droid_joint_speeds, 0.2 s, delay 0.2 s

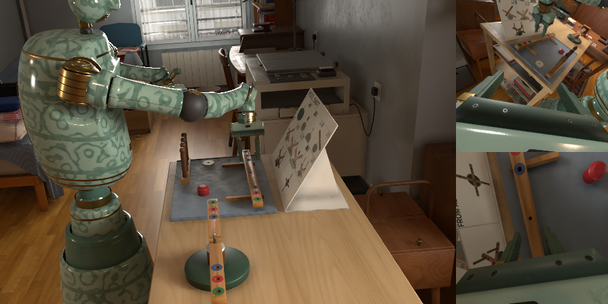R joints 79 2 -85 55 104 -121 9, 551 -74 861, -2 -31 -95, -100 7 0, 46. L joints -41 64 29 122 138 -53 126, 355 307 947, 41 -78 -47, -85 -51 11, 110. Torso joints 324. Base. Camera 320 -1533 1486, 10 92 -38, 99 -13 -6

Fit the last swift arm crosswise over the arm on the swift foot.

[-0.10, -0.09, 0.00, -0.19, -0.18, 0.17, -0.16, 0.59, 0.00, 0.00, 0.00, 0.00, 0.00, 0.00, 0.00, 0.00, 0.000, 0.000, 0.000, 0.00]
